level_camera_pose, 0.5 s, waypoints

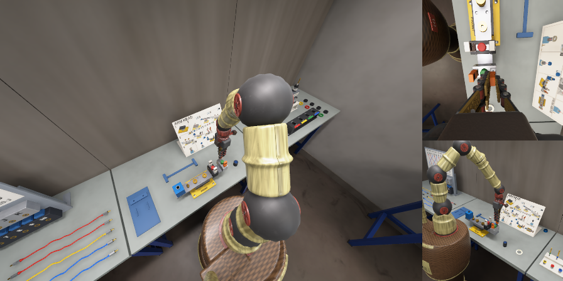R 65 769 503, -1 100 0, -55 0 83, 11. Base. Camera 1823, 0 78 62, 100 0 0
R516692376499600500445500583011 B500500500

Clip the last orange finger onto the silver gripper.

R516693376499600500445500583000
